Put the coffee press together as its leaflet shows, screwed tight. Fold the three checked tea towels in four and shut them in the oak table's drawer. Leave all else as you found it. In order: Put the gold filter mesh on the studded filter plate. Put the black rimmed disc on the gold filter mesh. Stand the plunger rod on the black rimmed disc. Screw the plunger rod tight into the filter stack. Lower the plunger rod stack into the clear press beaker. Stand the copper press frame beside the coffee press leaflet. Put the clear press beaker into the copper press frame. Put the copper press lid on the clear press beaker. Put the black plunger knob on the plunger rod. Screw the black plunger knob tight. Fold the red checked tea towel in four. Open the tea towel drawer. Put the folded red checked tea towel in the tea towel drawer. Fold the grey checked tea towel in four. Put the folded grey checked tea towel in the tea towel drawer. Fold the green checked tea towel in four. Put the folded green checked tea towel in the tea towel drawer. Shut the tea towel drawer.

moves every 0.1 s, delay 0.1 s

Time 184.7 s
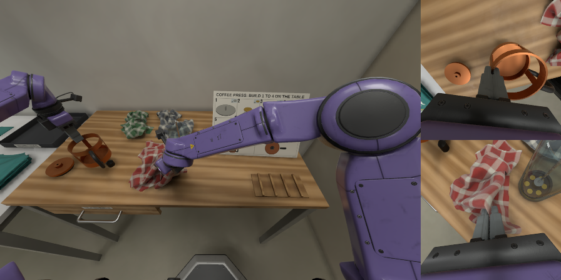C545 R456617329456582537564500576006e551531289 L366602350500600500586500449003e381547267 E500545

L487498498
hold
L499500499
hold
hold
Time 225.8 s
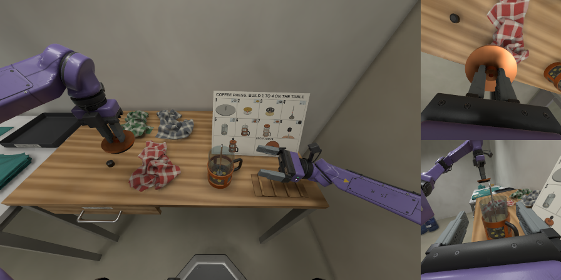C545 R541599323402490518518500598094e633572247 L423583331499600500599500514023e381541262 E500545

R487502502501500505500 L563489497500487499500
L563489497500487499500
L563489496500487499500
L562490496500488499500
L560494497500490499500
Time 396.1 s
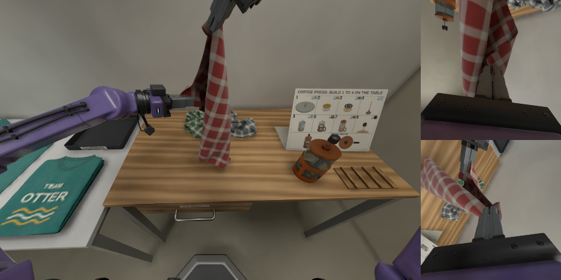C545 R502511348463571560436434539002e578518272 L486560353587521544455500589006e378557270 E500545

hold
hold
hold
hold
hold
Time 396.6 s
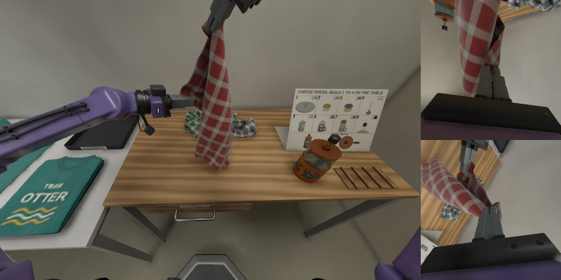C545 R502511348463571560436434539002e578518272 L486560353587521544455500589006e378557270 E500545

hold
hold
hold
hold
hold
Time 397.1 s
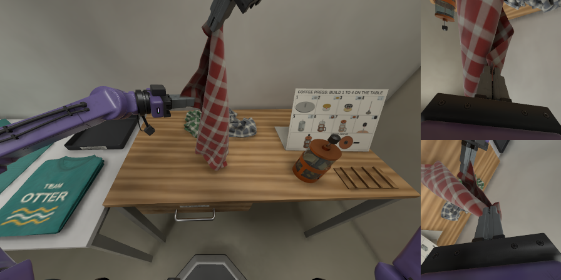C545 R502511348463571560436434539002e578518272 L486560353587521545454500589006e378557270 E500545

hold
hold
hold
hold
hold
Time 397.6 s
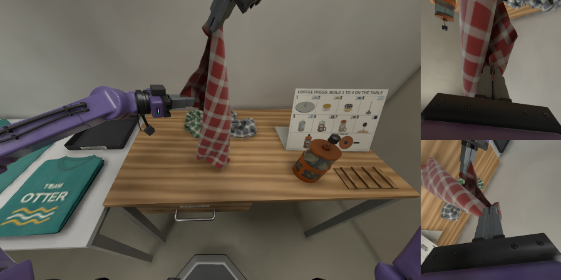C545 R502511348463571560436434539002e578518272 L486560353587521544455500589006e378557270 E500545

hold
hold
hold
hold
hold
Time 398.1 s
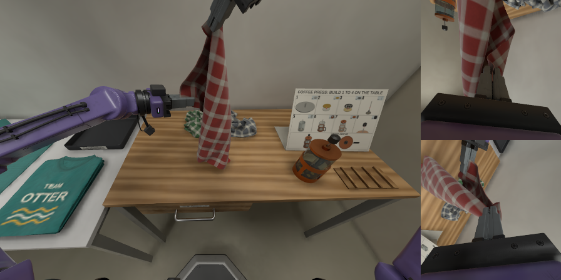C545 R502511348463571560436434539002e578518272 L486560353587521544455500589006e378557270 E500545

hold
hold
hold
hold
L500501500
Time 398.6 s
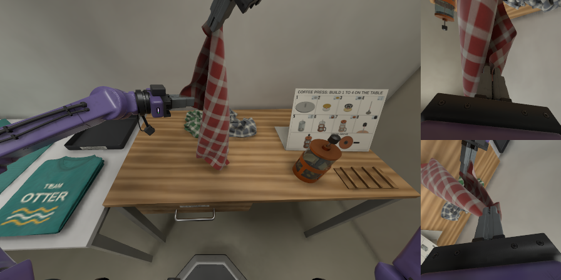C545 R502511348463571560436434539002e578518272 L486560353587521544455500589006e378557270 E500545

hold
hold
hold
hold
hold
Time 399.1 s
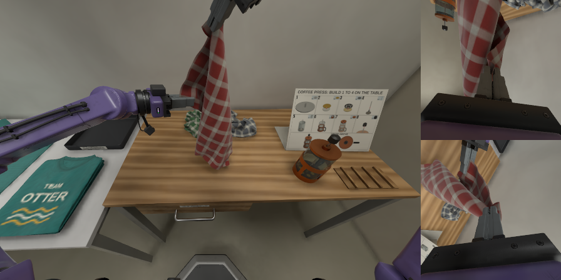C545 R502511348463571560436434539002e578518272 L486560354587520544455500589006e378557270 E500545

hold
hold
hold
hold
hold
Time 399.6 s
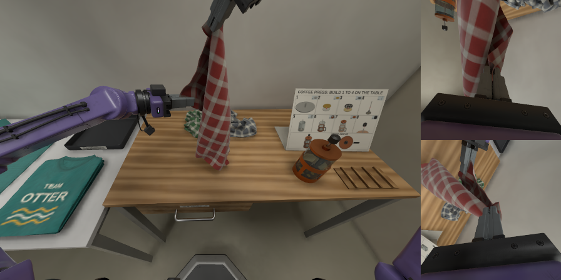C545 R502511348463571560436434539002e578518272 L486560354587520544455500589006e378557270 E500545

hold
hold
hold
hold
hold
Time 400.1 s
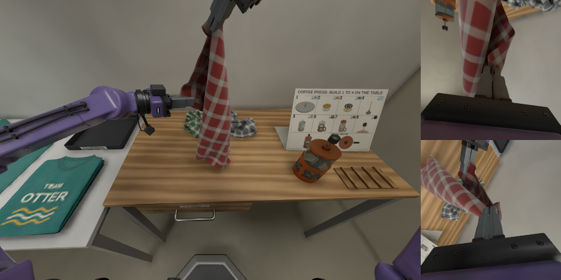C545 R502511348463571560436434539002e578518272 L486560354587521544455500589006e378557270 E500545

R500501500500499500500
R501501499500498499500 L499499499500501501500
R501501499501496497500 L497499498500501502500
R502502498501494496500 L495497498500501504500
R502502498501492495500 L493496498500501505500
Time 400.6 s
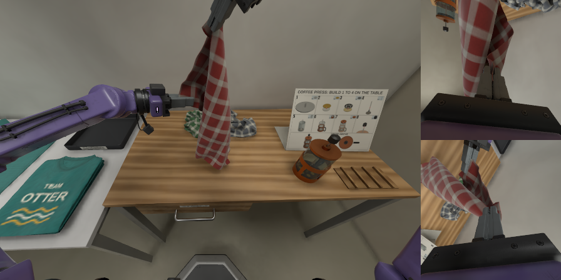C545 R502511348463571559433435537002e578518272 L485559353587522544455499590006e378557270 E500545

R503503497501491493500 L492495497499501506500
R503503496502489492500e501505507 L491493496499502507500
R504503495502487491500 L489492496499502508500
R504503495502485490500 L488491495500502510500
R504504495502483488500 L487490495500503511500
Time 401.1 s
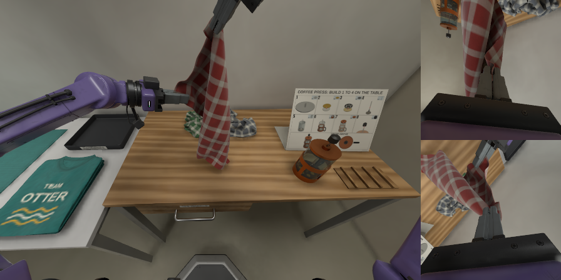C545 R503512346462574555422442524002e579519274 L481556352586531541458496591006e378554268 E500545

R504504495502482487500 L486490494500503512500
R505505494502481487500 L486489494499503512500
R505505495502481487500 L485489494499503512500
R505505495503480486500 L486488494499503512500
R505505495503480486500 L486489494499504513500
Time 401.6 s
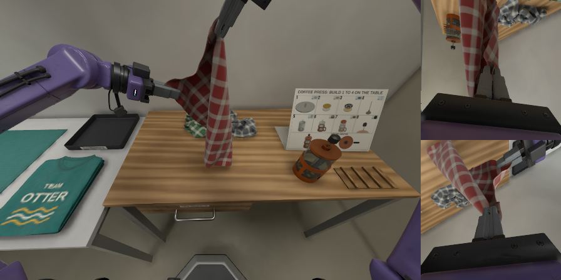C545 R505514344462580547409458499002e579521276 L475551349581546537463489592006e379550266 E500545

R505505494503480486500e495504507 L486488494499503513500
R505505494502480486500 L487488493500503513500
R504506495502480486500 L488489493499503513500
R504505496502480486500 L489489493499504513500
R503506496503480486500 L489489493499504513500
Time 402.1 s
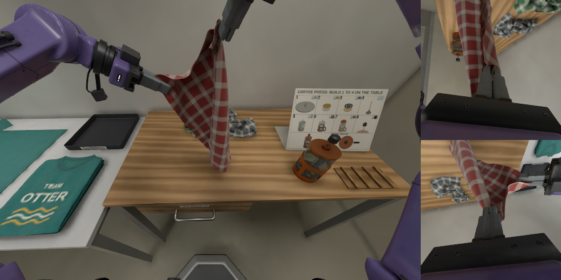C545 R507516342466586539407478469002e576522279 L469546347572561533471484594006e382544266 E500545

R504505495503480486500 L491489493499504513500
R503505495503480486500 L492488492500503513500
R503505495503480487500 L493488492500503512500
R502505497502481488500e493503504 L493489493500502512500
R501505497502482490500e496504506 L493489494500501512500
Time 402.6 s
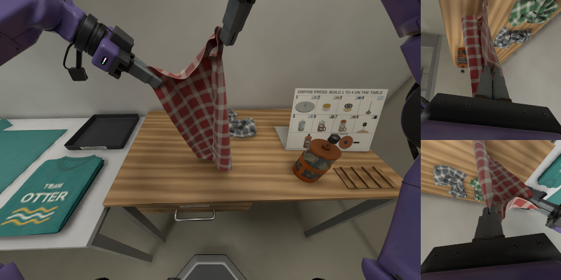C545 R509517340473590534418498442002e573522280 L465541343561574529479480596006e387537266 E500545

R501505497502483492500e497504506 L494489494501500512500
R501505496502483493500e500504505 L494489493502500512500
R502505496502483493500e500504504 L495489493502500511500
R501505496502483493500 L495488493502500511500
R501506497502484492500 L494488494502499511500
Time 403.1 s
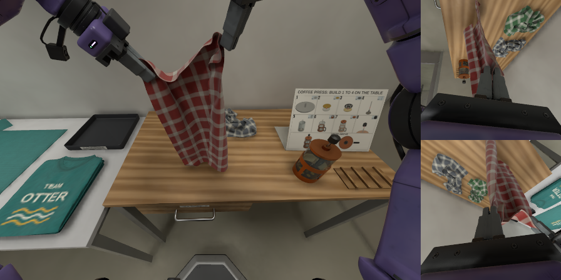C545 R509519339476592530437509423002e572524282 L462536341548583530484475595006e391531265 E500545

R500506497502484492500 L494489494502499511500
R501505497502484493500 L494489493502500511500
R501505497502483493500 L495489493501500511500
R501505497502483493500 L495489494502500511500
R501506497502483493500 L495489494502500511500
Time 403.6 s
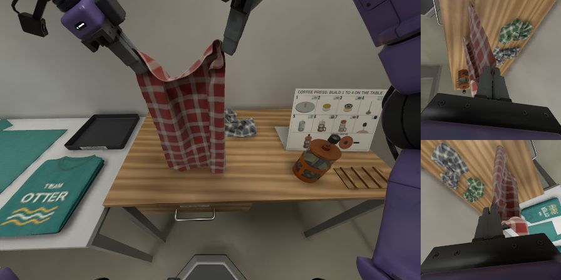C545 R510521338479594528459517411002e571525283 L460530338534588532488470595006e397525263 E500545

R500506497502484493500 L495489494502500511500
R500505498502485493500e500500499 L495490495502500510500
R500505498502485493500e499498497 L496491495501500510500
R501504498502486494500e500496495 L496492495501500509500
R500504497502487495500 L497492495501500509500
